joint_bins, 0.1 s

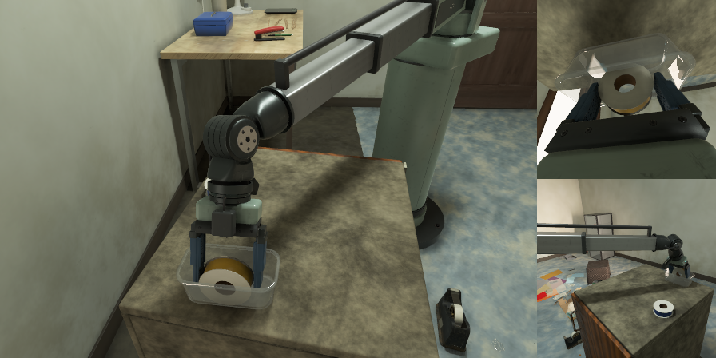R joints 80 84 290 290 15 -63 -36, 307 -1124 51, 29 -31 -91, 74 67 0, 87. Camera 640 -1311 484, -64 53 -55, 64 76 -2

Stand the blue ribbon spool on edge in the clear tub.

127 131 129 129 123 120 131 255
